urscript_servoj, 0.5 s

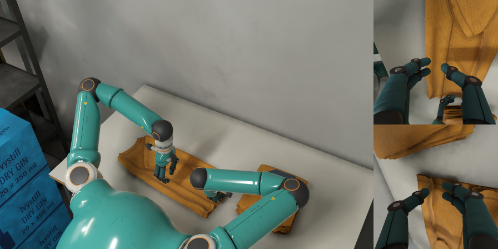R joints 121 52 -86 136 59 -90 -68, 457 -58 43, 56 1 -83, -83 0 -56, 25, tips 0 -21 145, 12 21 147, -12 20 147. L joints 138 70 -92 134 -72 77 89, 363 121 91, 0 0 -100, 100 0 0, 20, tips 0 19 146, 12 -18 147, -12 -18 146. Torso joints 352. Camera -362 -589 1327, 55 46 -70, 60 -80 -5
servoj([2.1077, 0.9108, -1.4996, 2.3655, 1.0227, -1.5743, -1.1791]) # right
rq_move(205) # right
set_thumb([0.000, -0.021, 0.145]) # right
set_index([0.012, 0.021, 0.147]) # right
set_middle([-0.012, 0.020, 0.147]) # right
servoj([2.4117, 1.2215, -1.6003, 2.3351, -1.2485, 1.3384, 1.5614]) # left
rq_move(215) # left
set_thumb([0.000, 0.019, 0.146]) # left
set_index([0.012, -0.018, 0.147]) # left
set_middle([-0.012, -0.018, 0.146]) # left
set_torso([0.352])

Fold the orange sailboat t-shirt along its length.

servoj([2.1272, 0.9513, -1.4200, 2.2576, 1.2894, -1.5091, -1.3436]) # right
set_thumb([0.000, -0.022, 0.145]) # right
set_middle([-0.012, 0.021, 0.147]) # right
set_index([0.012, -0.018, 0.146]) # left
